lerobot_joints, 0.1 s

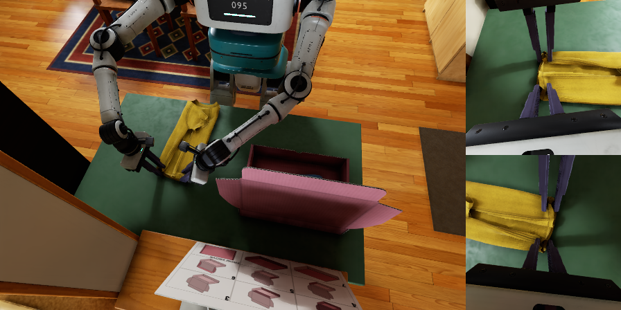R joints 79 34 -95 60 -77 73 -65, 569 -224 17, -5 25 -97, 100 -3 -6, 20. L joints 69 -3 -78 40 95 -59 -51, 575 -123 20, 2 -56 -83, -99 -9 4, 20. Torso joints 327. Base. Camera 927 180 903, -46 -15 -87, -22 97 -5
{"right_j1.pos": 79.3, "right_j2.pos": 34.1, "right_j3.pos": -95.2, "right_j4.pos": 59.7, "right_j5.pos": -77.2, "right_j6.pos": 72.7, "right_j7.pos": -65.5, "right_grip.pos": 16, "left_j1.pos": 68.9, "left_j2.pos": -2.7, "left_j3.pos": -78.5, "left_j4.pos": 40.0, "left_j5.pos": 94.9, "left_j6.pos": -59.4, "left_j7.pos": -51.3, "left_grip.pos": 15, "t1.pos": 327.3, "forward.pos": 0.0, "left.pos": 0.0, "turn_left.pos": 0.0}

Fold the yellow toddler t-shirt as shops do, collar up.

{"right_j1.pos": 78.9, "right_j2.pos": 34.6, "right_j3.pos": -95.4, "right_j4.pos": 60.4, "right_j5.pos": -77.4, "right_j6.pos": 72.1, "right_j7.pos": -65.2, "right_grip.pos": 14, "left_j1.pos": 68.6, "left_j2.pos": -2.7, "left_j3.pos": -78.7, "left_j4.pos": 40.2, "left_j5.pos": 94.6, "left_j6.pos": -59.3, "left_j7.pos": -50.9, "left_grip.pos": 13, "t1.pos": 326.8, "forward.pos": -0.2, "left.pos": 0.0, "turn_left.pos": 0.0}
